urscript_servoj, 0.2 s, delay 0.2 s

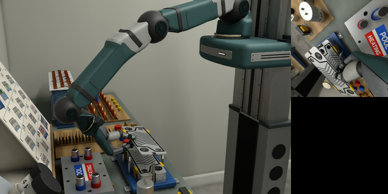R joints -14 93 40 95 2, 467 117 111, -97 -21 -8, 9 -1 -100, 0, tips 15 41 124, 21 54 126, 4 55 125. Torso joints 841. Base. Camera 717 1021 526, -30 -91 -28, -95 31 0
servoj([-0.2398, 1.6253, 0.7055, 1.6545, 0.0421])
rq_move(255)
set_thumb([0.015, 0.041, 0.124])
set_index([0.021, 0.054, 0.126])
set_middle([0.004, 0.055, 0.125])
set_torso([0.841])
set_base([0.000, 0.000, 0.0000])

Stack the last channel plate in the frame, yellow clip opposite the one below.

servoj([-0.2393, 1.6790, 0.6467, 1.6456, 0.0639])
rq_move(254)
set_thumb([0.016, 0.055, 0.119])
set_index([0.020, 0.043, 0.121])
set_middle([0.004, 0.050, 0.122])
